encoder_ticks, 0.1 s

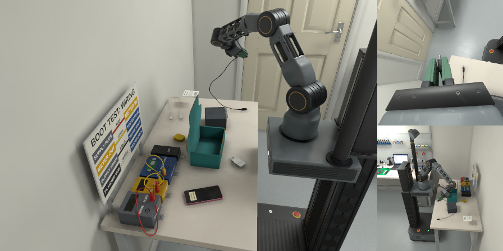R joints 43 33 85 -53 84 -42, 312 -436 1155, -67 -46 -58, -38 89 -25, 11. Torso joints 583. Base. Camera 306 1020 1682, 18 -81 -56, -98 -19 -4
2535,2424,3013,1447,2998,1571,11,583,0,0,2048

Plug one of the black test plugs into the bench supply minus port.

2520,2331,3044,1446,3003,1572,0,583,0,0,2048
